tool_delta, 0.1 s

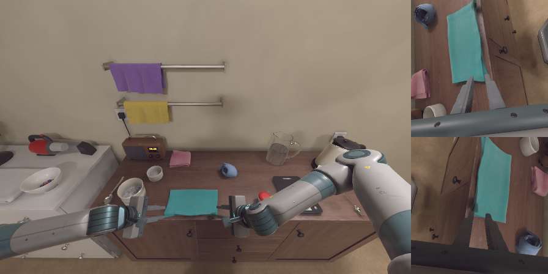R 67 637 315, -39 80 47, 0 -51 86, 26. L -200 639 313, 38 79 47, 0 51 -86, 26. Base. Head 0 35. Camera 803, 0 57 82, 100 0 0

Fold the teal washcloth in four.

R500500498501501500500 L500500498499501500500 B500500500 E499500
